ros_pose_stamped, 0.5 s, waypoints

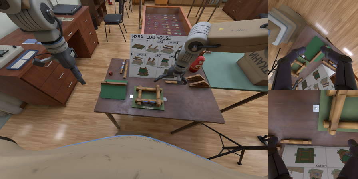R 464 -188 105, 9 0 -100, 1 100 0, 126, tips 0 -92 134, 0 93 134. L 339 271 255, 0 0 -100, 76 65 0, 36, tips 0 26 146, 0 -26 146. Base. Head 5 57. Camera 90 7 578, 54 5 -84, 9 -100 0
right_pose: {position: {x: 0.4641, y: -0.1875, z: 0.1050}, orientation: {x: 0.004, y: 0.999, z: -0.001, w: 0.047}}
right_gripper: {position: 0.1261}
right_thumb: {thumb_x: 0.0000, thumb_y: -0.0924, thumb_z: 0.1339}
right_index: {index_x: 0.0000, index_y: 0.0929, index_z: 0.1343}
left_pose: {position: {x: 0.3388, y: 0.2713, z: 0.2545}, orientation: {x: -0.421, y: -0.907, z: 0.002, w: 0.001}}
left_gripper: {position: 0.0357}
left_thumb: {thumb_x: 0.0000, thumb_y: 0.0263, thumb_z: 0.1457}
left_index: {index_x: 0.0000, index_y: -0.0260, index_z: 0.1464}
base: {forward: 0.0000, left: 0.0000, turn_left: 0.000}
head: {pan: 0.088, tilt: 0.995}

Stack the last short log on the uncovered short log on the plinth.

right_pose: {position: {x: 0.5407, y: -0.2641, z: 0.0612}, orientation: {x: -0.001, y: 0.992, z: -0.002, w: 0.125}}
right_thumb: {thumb_x: 0.0000, thumb_y: -0.0912, thumb_z: 0.1354}
right_index: {index_x: 0.0000, index_y: 0.0908, index_z: 0.1360}
left_pose: {position: {x: 0.3387, y: 0.2709, z: 0.2547}, orientation: {x: -0.421, y: -0.907, z: 0.002, w: 0.001}}
left_gripper: {position: 0.0354}
left_thumb: {thumb_x: 0.0000, thumb_y: 0.0264, thumb_z: 0.1457}
left_index: {index_x: 0.0000, index_y: -0.0261, index_z: 0.1463}
